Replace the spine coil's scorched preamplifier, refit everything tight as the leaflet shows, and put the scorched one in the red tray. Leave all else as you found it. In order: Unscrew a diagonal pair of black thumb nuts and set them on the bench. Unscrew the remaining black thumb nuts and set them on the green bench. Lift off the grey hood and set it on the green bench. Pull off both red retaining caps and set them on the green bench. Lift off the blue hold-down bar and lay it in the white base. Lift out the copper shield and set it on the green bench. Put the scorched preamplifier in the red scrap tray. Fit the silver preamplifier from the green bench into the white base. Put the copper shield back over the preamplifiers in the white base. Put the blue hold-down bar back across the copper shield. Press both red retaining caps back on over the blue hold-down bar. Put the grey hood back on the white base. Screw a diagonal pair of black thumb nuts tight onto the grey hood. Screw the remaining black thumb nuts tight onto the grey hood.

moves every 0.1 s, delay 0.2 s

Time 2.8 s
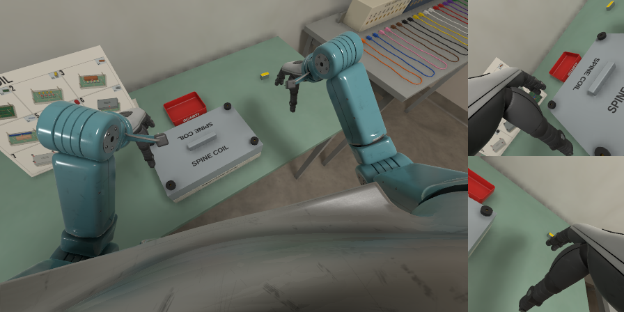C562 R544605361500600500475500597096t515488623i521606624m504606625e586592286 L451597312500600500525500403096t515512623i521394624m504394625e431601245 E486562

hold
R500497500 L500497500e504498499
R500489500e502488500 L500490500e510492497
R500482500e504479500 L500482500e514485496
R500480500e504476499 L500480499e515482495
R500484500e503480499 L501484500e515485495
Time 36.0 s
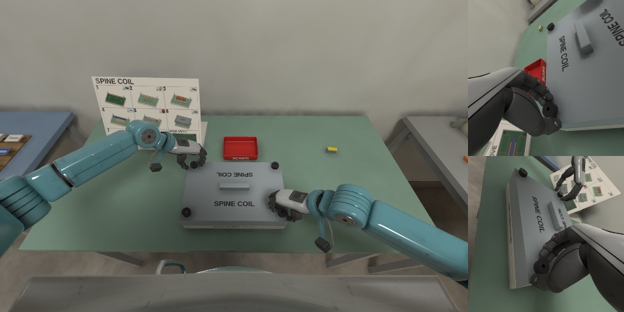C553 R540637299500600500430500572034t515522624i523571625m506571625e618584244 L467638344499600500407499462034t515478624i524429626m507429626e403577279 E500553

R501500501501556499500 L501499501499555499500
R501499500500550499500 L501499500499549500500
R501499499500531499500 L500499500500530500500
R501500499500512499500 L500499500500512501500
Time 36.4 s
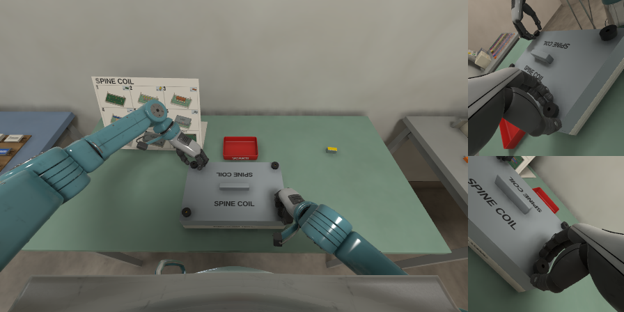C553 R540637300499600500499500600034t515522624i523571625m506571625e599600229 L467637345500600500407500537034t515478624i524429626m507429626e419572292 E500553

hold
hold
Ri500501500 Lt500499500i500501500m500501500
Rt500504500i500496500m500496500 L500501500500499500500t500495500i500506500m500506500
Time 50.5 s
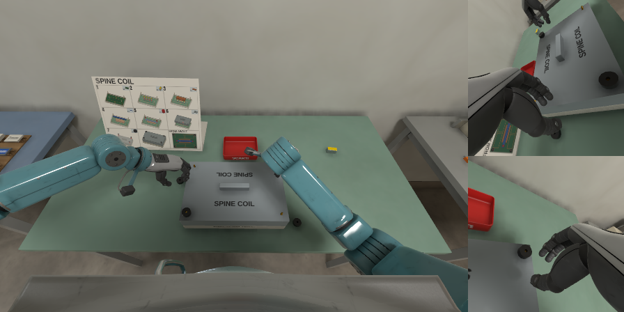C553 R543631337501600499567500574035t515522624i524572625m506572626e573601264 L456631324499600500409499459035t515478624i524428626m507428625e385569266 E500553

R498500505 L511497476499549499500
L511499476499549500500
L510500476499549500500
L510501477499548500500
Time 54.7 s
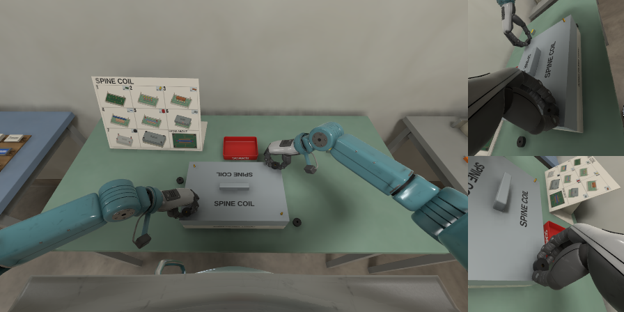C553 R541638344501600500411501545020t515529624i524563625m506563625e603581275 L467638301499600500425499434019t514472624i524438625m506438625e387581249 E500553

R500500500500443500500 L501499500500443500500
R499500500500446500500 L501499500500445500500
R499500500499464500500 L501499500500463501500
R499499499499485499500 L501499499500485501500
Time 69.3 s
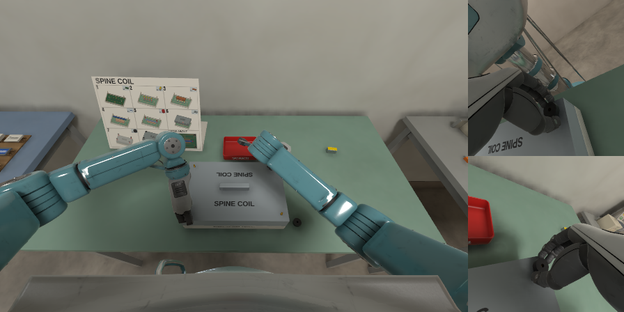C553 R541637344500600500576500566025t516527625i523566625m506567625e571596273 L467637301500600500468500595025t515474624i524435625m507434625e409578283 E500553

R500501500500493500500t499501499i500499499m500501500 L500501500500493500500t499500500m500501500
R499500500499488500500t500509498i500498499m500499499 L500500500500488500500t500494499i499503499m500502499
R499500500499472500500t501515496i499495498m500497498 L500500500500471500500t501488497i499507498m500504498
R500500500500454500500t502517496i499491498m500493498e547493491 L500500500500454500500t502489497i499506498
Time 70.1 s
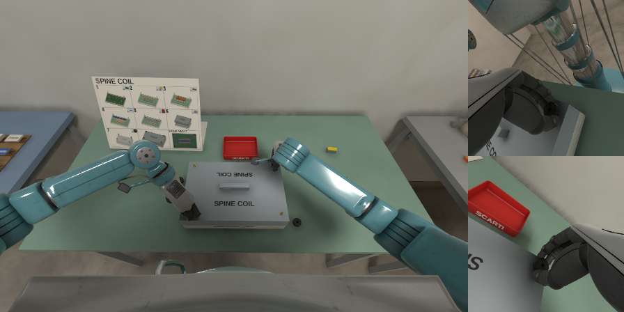C553 R541638344501600499512501599020t516529624i524564625m506564624e589594270 L467638301499600500413499549020t514472624i524437625m507437625e397579272 E500553

R500500500499447501500 L500500499501447499500t504485496i498507498m500506498
R500500500499451501500 L501500499501451499500i498508498
R500500500499453501500e507472522 L501500499500454499500
R500500500500454501500 L501500499500454500500
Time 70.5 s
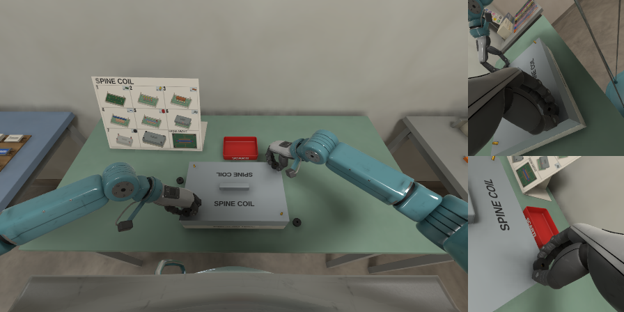C553 R541638344501600499439501579020t516529624i524564626m507564625e604583272 L466638301499600500404499473019t514471624i524437625m506437625e387578256 E500553

R500500500500454500500 L501500499500454500500
R500500500500451500500 L502500499501451500500
R499500500499448501500 L502499499501447500500
R499500500499445501500 L501499500501444500500
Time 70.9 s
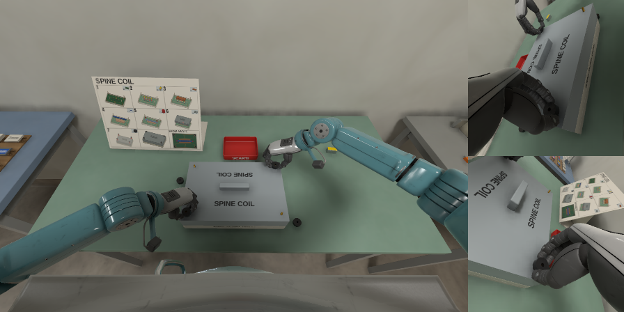C553 R541638344501600500403501524020t516530624i524564626m507564624e604574281 L466638301500600499440499420019t514471624i524437625m506437625e390586243 E500553

R499500499500447500500 L501499500501447500500
R499500499500466500500 L501499499500465500500
R499500499499486499500 L502499499500486501500
hold
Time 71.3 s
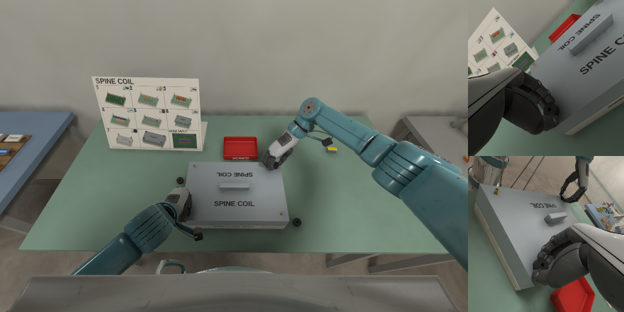C553 R541637344500600500412500453020t516529624i524564626m507564624e585571294 L466638301501600500510500401019t514471624i524437625m506437625e411602230 E500553

Rt500513497m499496499
R500500499500500500500t500511497i499493498m499497499
R500500499500501500500t500506498i499496499m500498499 L501499500500501500500t502492499i500504499m500503499
R500500499500503500500t500501500i500501500m501500500 L501499500500503500500t500501500i500501500m500501500
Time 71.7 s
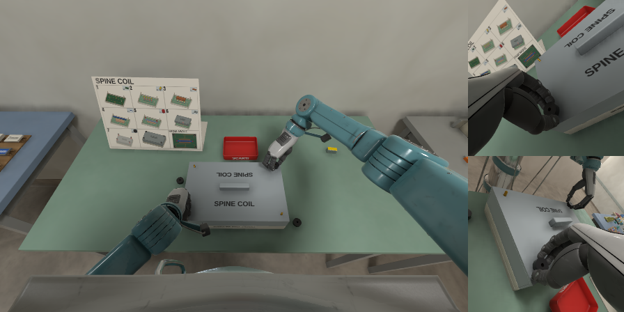C553 R541637344500600500415500448020t516529625i524564626m506564625e580569296 L466638300500600500516500401019t514471624i524437625m506437625e416604229 E500553

R500500499500506500500t501500500m501501500 L502500500500507500500i500499500m500499500
R500500500500510500500t500499500i500502500m500502500 L502500500500510500500t500501500i500498500m500498500
R500500500500522500500t501499500i500503500m500503500 L501500500500522500500t500501500i500498500m500497500
R500501500500539500500t501498500i500503500m500503500e543509476 L501500500500540500500t500502500i500497500m500497500
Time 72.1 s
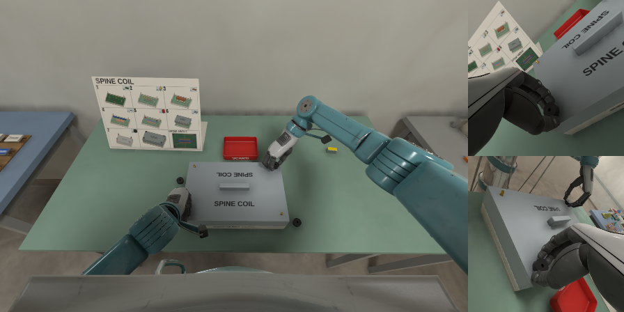C553 R541637344500600500412500453023t516527625i524565626m507565625e582570295 L467638301500600500510500400022t514473624i524436626m506436625e414604229 E500553

R501500499501550500500t500495499i500505500m500505500 L500500499500550500500t501505500i500495500m500493500
R501500499501552500500 L499500499499551500500i500495500
R500500500501550501500t499498500 L499500500499549500500t501502500m500496500
R500500500500546501500m500501501e521507477 L499500501499546499500
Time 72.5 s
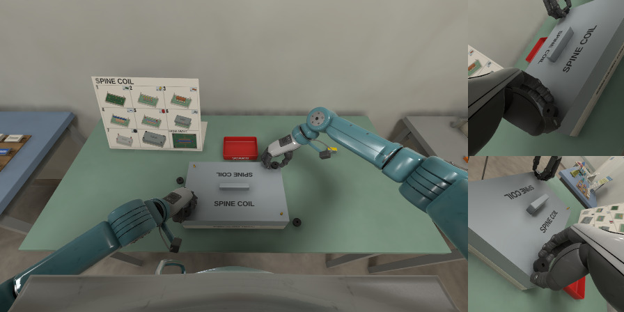C553 R541638344502600500400502508031t516523624i524570626m507569625e597573287 L467638300499600501454500411031t514477624i524431626m506430626e398594236 E500553

R499499500500544501500 L498500501499544499500
R499499500501544501500 L498500501499544499500m500501500
R499500500501545501500 L499500501499546499500
R500500500501548500500 L500500501500548499500
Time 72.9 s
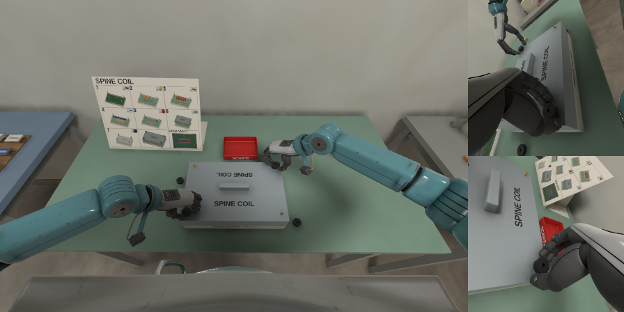C553 R541638344501600499427502568034t516522625i524571626m507571626e606576277 L467638300499600500409499458034t515478624i524429626m506428626e386580250 E500553

R500500501501552500500 L500500501500552500500
R500499501501556500500 L500500500499555500500
R500500501500557499500 L501499500499556500500
R500501500500557499500 L501499500499557500500
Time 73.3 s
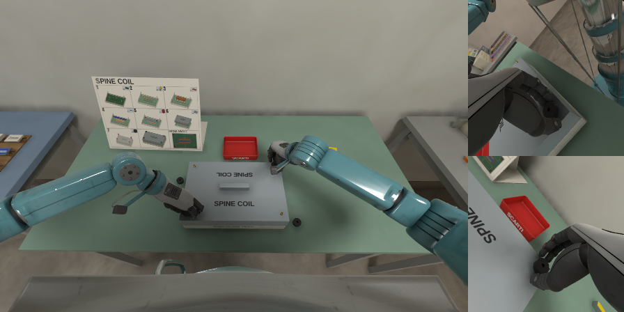C553 R541637344499600500489500599034t516522625i524571626m507571626e601586272 L466638301499600501404499528033t515478624i524429626m506429626e389576264 E500553

R500501500500557499500e444513511 L500500500499557501500
R500500499500550499500 L500500501500550501500
R499500499499529498500 L500499501500530501500
R499500498499510499500
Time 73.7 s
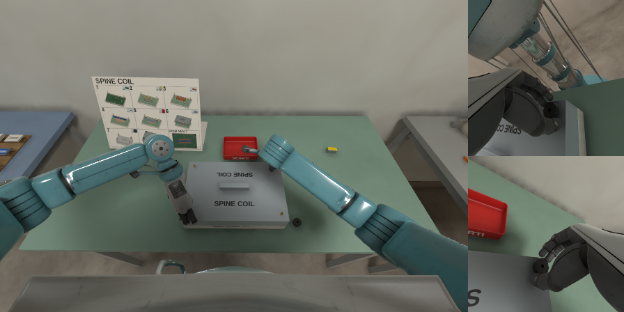C553 R541637344499600500565500576034t516522625i524571626m507571626e581595273 L467637300501600500453500588033t515478624i524429626m506429626e403577279 E500553

hold
hold
R500501500t500502500i500498500m500498500 L500501500t500499500i500502500m500502500
R500501500500499499500t500506500i500494500m500494500 Lt500495500i500506500m500505500
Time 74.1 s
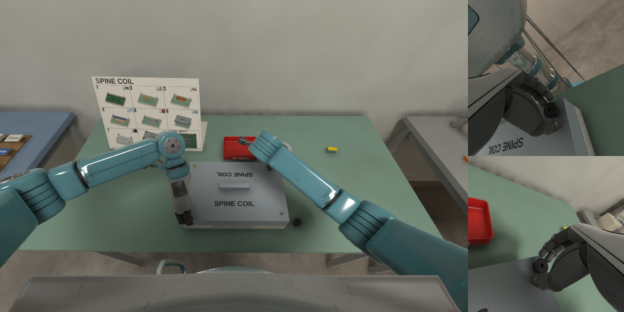C553 R541637344500600500577500564034t516522625i524571626m507571626e573595275 L467637301500600500469500595033t515478624i524429626m506429626e408577283 E500553

R500501500500498499500 L500501499500498500500m500505500
R500501500500497500500t499506500i500494500m500494500 L500500499500497500500t500496500i500506500m500505500
R500500500499497500500t499505500i500494500m500494500 L500500500500497500500t500499500i500506500m500506500
R500500500499497500500t500501499i500498499m500499499 L500500500500497500500t500501500i500506500m500505500
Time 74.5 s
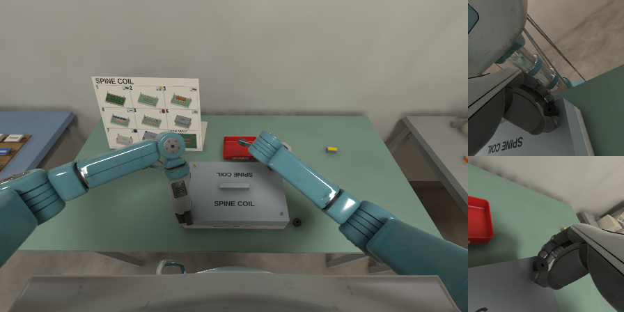C553 R541637344501600500575499566024t516527625i524566626m507566626e573595275 L467637300500600500467500594025t515474624i524434626m506434626e408577283 E500553

R499500500500494500500t500507498i499496499m500497498 L500500500500494500500i500501500m500503500
R499500500500488500500t501513496i499494498m499494497 L500500500500488500500t501493499i499503499m500502499
R500500500500471501500t501517495i499492498m499492497 L500500501500471500500t501486497i499505498m500504497
R500500500500454501500t500511497i499495498m500494498e548491491 L500500500500454500500t501483496i498508497m500508496
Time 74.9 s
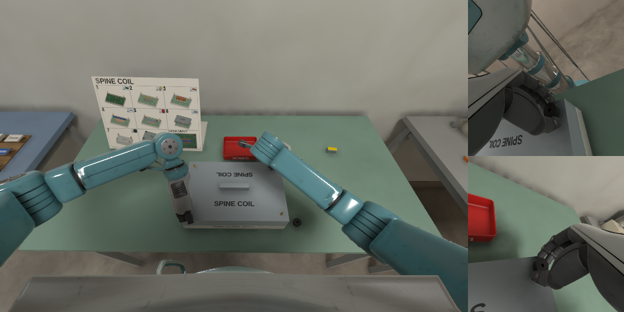C553 R541637344501600500570500571021t516529624i524565626m507565625e574595275 L467637300500600500460500592023t515475624i524438626m506437626e407577282 E500553

R500500500500445500500 L500500500500445500500
R500500500500444500500t500513496i499495498m500494497 L500500500500444500500t502485496i499509497m499509497
R500500500499444501500t501514496i499493498m500493497 L500500500501444500500
R500500499499444501500t501515495 L500500500501445500500
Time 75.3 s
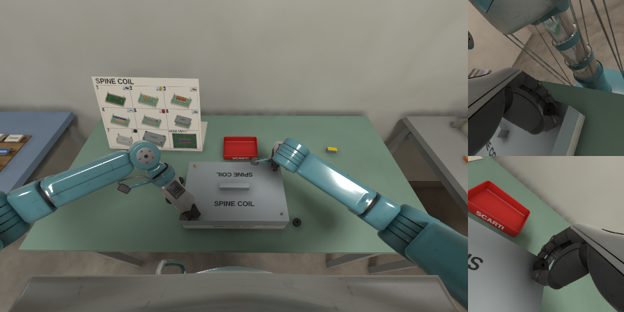C553 R541638344501600500512500599020t516529624i524564625m506564625e591592272 L467638300499600500413499548019t514472624i523439625m507437625e397578272 E500553

R500500499499447501500t500514496 L500500500501448499500i498508498
R499500499499450501500m500492497e516468519 L500500500501451499500e493512462
R500500500499454501500 L499500499501454499500
R500500500500456501500 L500500499500455500500
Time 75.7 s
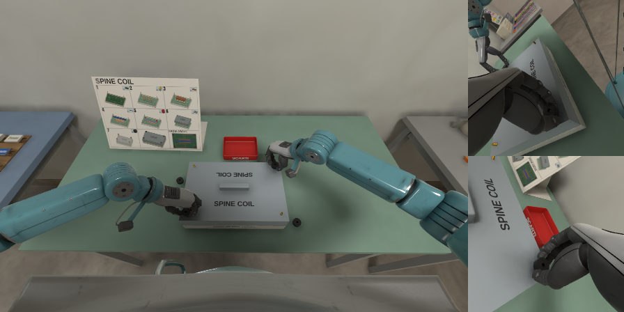C553 R541638343502600499446501584019t516530624i524564625m506565625e605581274 L467638300499600500402499482019t514472624i524439625m506437625e386577257 E500553

R500500500500456501500 L500500500500455500500
R500500500499452500500 L500500500500452500500e532537463
R500499500499448500500 L500500499501448501500
R500499500500445501500 L500500499501445501500
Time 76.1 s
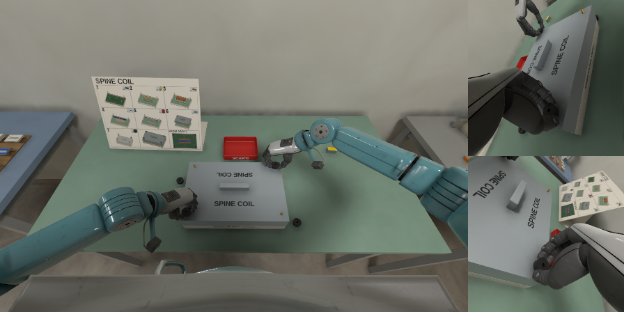C553 R541638344501600500403501526019t515530624i524564625m506565625e604573282 L467638301500600500440500420019t514472624i524439626m506437626e390586243 E500553

R499500500500447501500 L500499499500446501500
R499499500500464500500 L500499499500464501500e545522488
L500499498500485501500
R500499499500497499500
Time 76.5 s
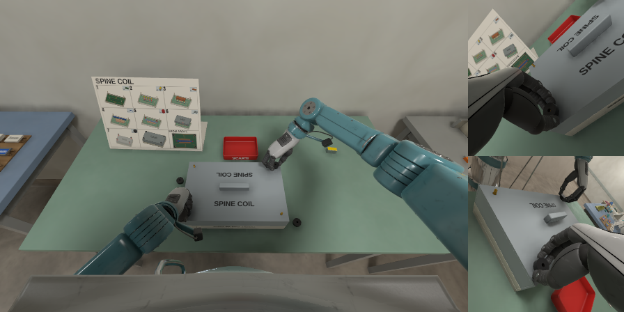C553 R541638344500600499411499454020t516529624i524563625m506564625e585570294 L467637301501600500510500400019t514472624i524439626m506437626e412603229 E500553

R500499499
Rt500514496i499495499m500494498
R500499500500501500500t500508498i499497499m500496499 L500500499499501500500t502492498i499505498m500505498
R500499499501503500500t500501500i500499500m500499500 L500500499499503500500t500499500i500501500m500501500
R499500499501506500500t500499500i500501500m500501500 L500500499500506500500t500501500i500499500m500499500
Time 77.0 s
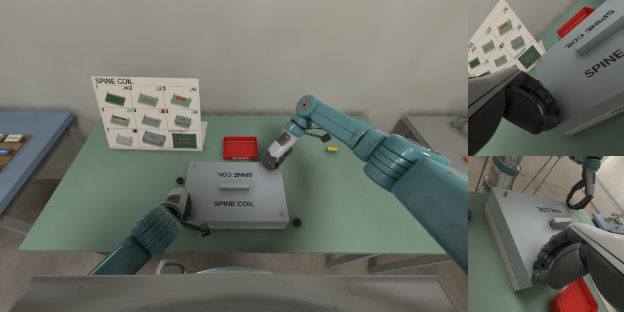C553 R541637343500600499415500448020t516529624i524563625m506564625e580569296 L467637300500600501516501401019t514472624i524439626m506437626e416604228 E500553

R500500500500509500500t500499500i500502500m500502500 L500500499500510500500t500501500i500498500m500498500
R500500500500520500500t500499500m500502500 L500500499500520500500t500502500i500498500m500498500
R500500500500538499500t500498500i500503500m500503500e542507478 L500500499499537500500t500503500i500498500m500497500
R501500499500549500500t500495500i500505500m500505500 L501500499500549500500t500507500i499491500m500493500
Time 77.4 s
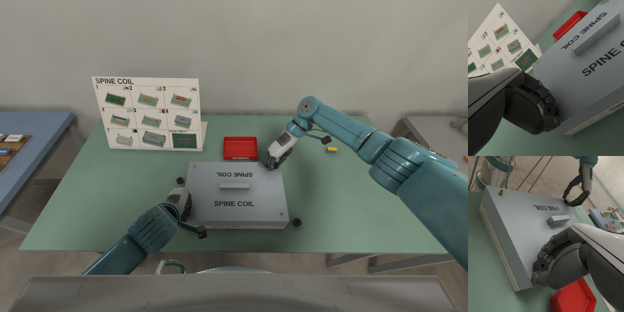C553 R541637344500600500411500455024t515527625i524565625m506566625e584570295 L467637301500600500508500400023t515474624i524437626m506435626e413603229 E500553

R501500499500550501500 L500500500500551500500t500504500i499491499m500494499
R500500500501548501500 L500500500499548500500t500501500i500494499
R500501500501545500500t500499500 L499500500499545499500i500499500
R500500499501543501500i500501500 L499500500499543499500i500501500
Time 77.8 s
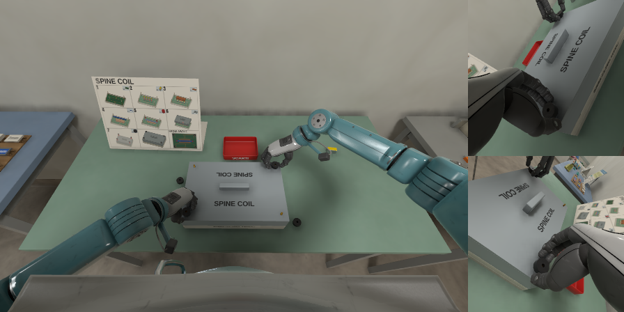C553 R541637344501600499401501515032t515523625i524570625m506570625e601572285 L467638300499600500449500414034t515479624i523429626m506429626e395592238 E500553

R499499499500543501500 L499500501500542499500m500501500
R499500500500544501500e497521484 L499499501500544499500i500501500
R499500501501546500500t500501500 L499500501499547500500
R500500501501551500500 L500500501499551500500
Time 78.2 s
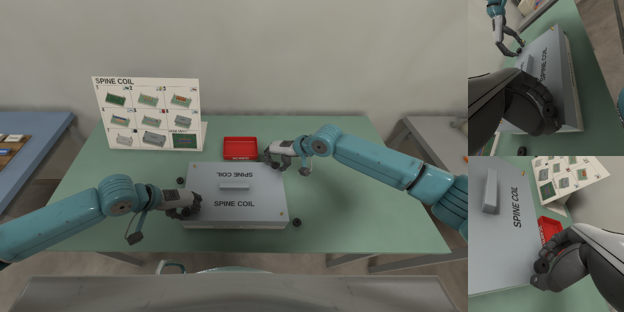C553 R541638343501600499429501571035t515522625i524571625m506571625e608574278 L467638300499600500408499461035t515478624i523428625m506428625e386580252 E500553

R500499501501555500500 L501500501499555499500
R501500501501557499500 L501499500499556499500
R501501501500557499500e450522506 L501499500499557500500
R500501500500557499500 L500499500499557501500
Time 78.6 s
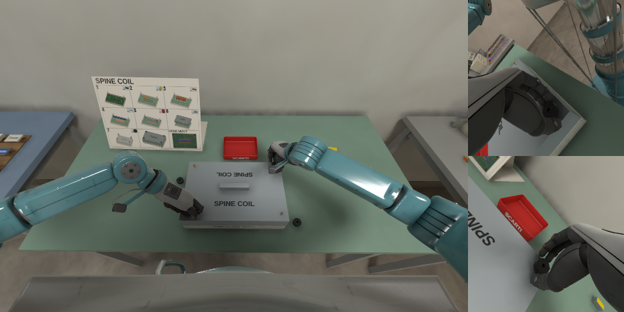C553 R540637344499600499493501600034t515522625i524571625m506571625e599586273 L466638300500600501405499531034t515478624i524429626m506429625e391577266 E500553

R500500499500554499500 L500499501499555501500
R499500498499536499500 L500500501500537500500
R499501498499515499500 L501500500500516500500
R500501499 L500500499
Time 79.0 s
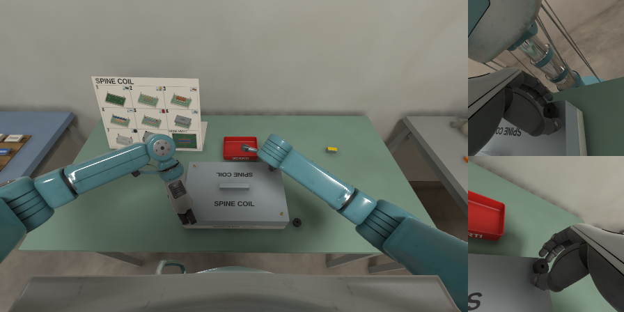C553 R541637344499600501567500574034t515523625i524571625m506571625e578594275 L467637300500600500456500590034t515478624i524429626m506429625e406577281 E500553

L500499500500500501500
hold
hold
Rt500506500i500495500m500495500 L501500500t500495500i500506500m501505500
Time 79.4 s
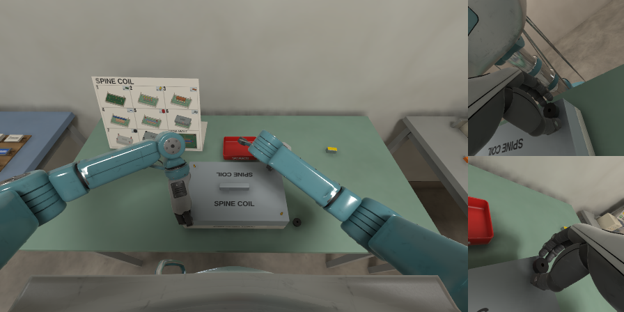C553 R541637344500600500577500564034t515523625i524571625m506571625e574594276 L467637300500600500469500595034t515478624i524429626m506429625e408577283 E500553

R500499500500499499500 L501500500500499500500
R500499500500498499500i500495500m500495500 L500501501500498500500t500495500i500506500m500505500
R500500500500498500500t500505500i500495500m500495500 L500501500500498500500t500496500i500506500m500505500
R500501500500497500500t500500499i500495500m500495500 L500500500500497500500t500496500i500504500m500505500
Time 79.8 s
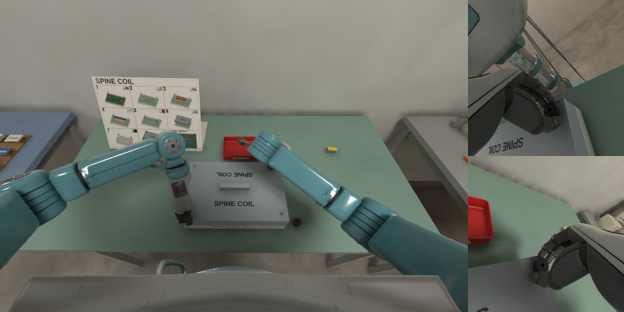C553 R541637344501600500576500565025t515527625i524567625m506567625e574594276 L467637301500600500468500595025t515474624i524434626m507433625e408577283 E500553

R500500500500496500500i500495500m500499500 L500500500500496500500t500498499i500502499m500501499
R500500500500494500500t500507498i499498499m500498498e509498501 L500500500500494500500t501492497i499504498m500502498
R500501500499488500500t501514497i499496498m500495497 L500500500500488500500t502486496i499507497m499505497
R500500500499471501500t501518495i499494497m500493497 L500500500500471500500t502484496i499508498m499506498
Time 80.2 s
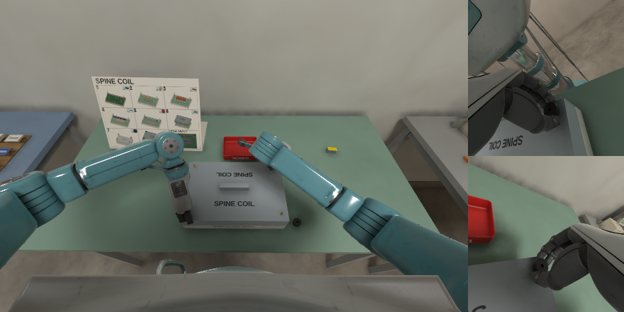C553 R541637344501600500573499569023t515527624i524564626m506565626e575594276 L467637301500600500464500593022t515473624i524436626m507435625e408577282 E500553

R500500500500454501500 L500500500500454500500
R500500500500446500500e552483491 L500500499500446500500
R500500500500444500500 L500500499500444500500m500505498
R500500500499443501500t501515496m499493498 L500500500501444500500i498508498
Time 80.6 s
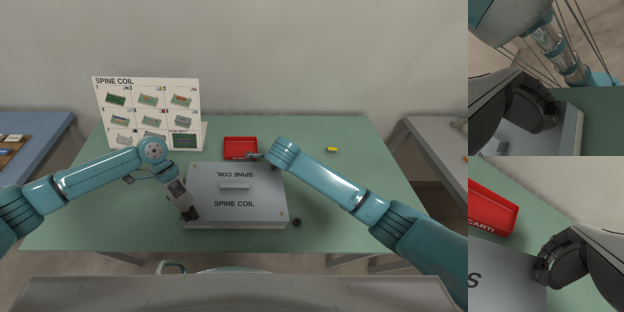C553 R541637344501600500532500595019t516530624i524563625m507564625e587592274 L467637301499600500424500565019t514471624i524436625m506437624e401578276 E500553

R500500500499444501500 L501500500501444500500
R500500500499448501500 L501500499501448499500
R500500500500452502500 L501500499501453499500e493512463
R500500501500455502500e506473519 L501500500500456499500
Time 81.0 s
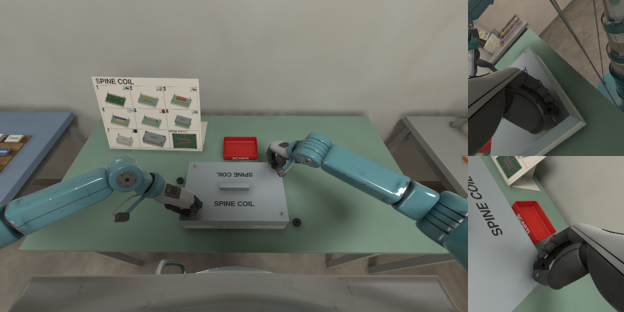C553 R541638344502600499454502589019t516530624i524564625m506564625e604582274 L466638301499600500400499490019t514471624i524437626m506437624e388577260 E500553

R501500501500457501500 L501500500500457500500
R500500501499458500500 L501500500501458500500
R500500501499455500500 L501499500501455500500t505485496
R500500500499451500500 L501499500501451500500
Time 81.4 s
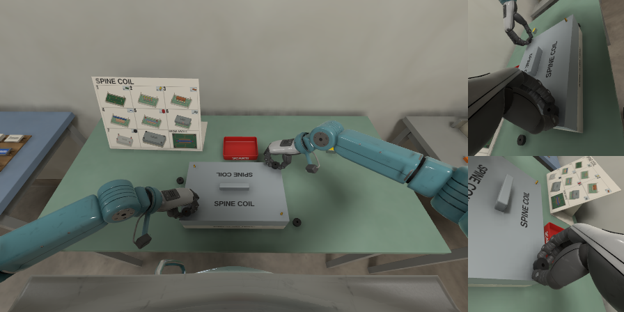C553 R541637344501600500410501544019t516530624i524564625m506564625e607571281 L467637301500600499425499433019t513471624i524437626m506437624e388583246 E500553

R499500500500448501500t499515496 L501499500501447501500
R499500500499445501500 L501499500500445501500
R499500500499458500500 L501499500500457501500
R499499499499479499500 L501499500500479501500
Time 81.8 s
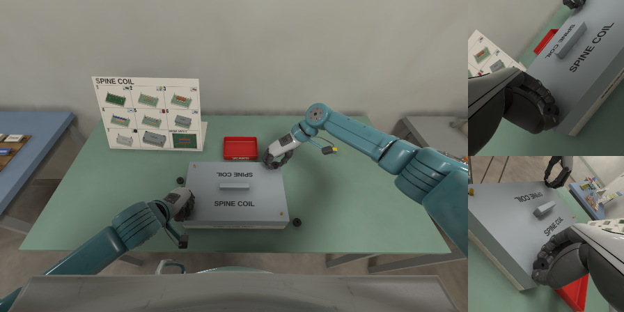C553 R541637344500600500403500474019t517530624i524564625m506564625e594570290 L467637301500600500487500401019t514471624i524437626m506437624e403598233 E500553

hold
R499500499t498515495
L501499500500500500500
Rt499511497i499495499m500495498 Lt503490497i499506498m500503499
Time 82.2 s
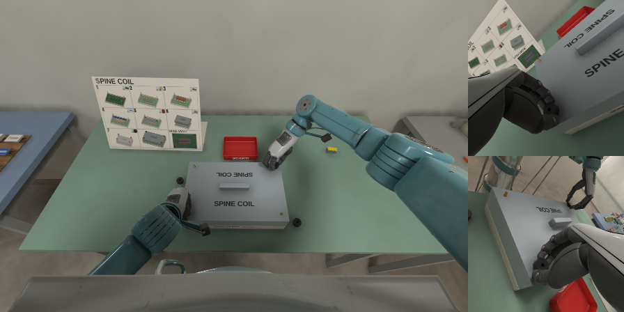C553 R541637344500600500414500448019t516530624i524564625m506564625e581568297 L466637300500600500516500401019t514471624i524436626m506437624e417605228 E500553

R499500500500502500500t500503500i500499500m500498500 L501499500500502500500t501497500i500502500m500501500
R499500500500505500500t501499500i500501500m500501500 L501499500500505500500t500501500i500499500m500499500
R499500500500509500500t500499500i500502500m500502500 L501500500500509500500t500501500i500499500m500499500
R500500500500515500500t500499500i500502500m500502500 L501500500500516500500t500502500i500498500m500498500
